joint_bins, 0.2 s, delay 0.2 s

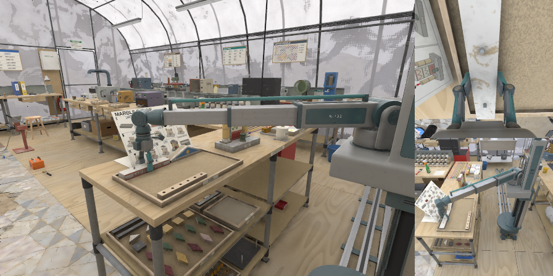R joints -36 88 248 248 0 -88 -55, 826 557 893, 0 0 -100, -100 -1 0, 48. Torso joints 661. Base. Camera -16 1086 1294, 64 -72 -27, -75 -66 0

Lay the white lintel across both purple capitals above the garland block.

128 135 127 127 128 121 127 99 128 128 128 128
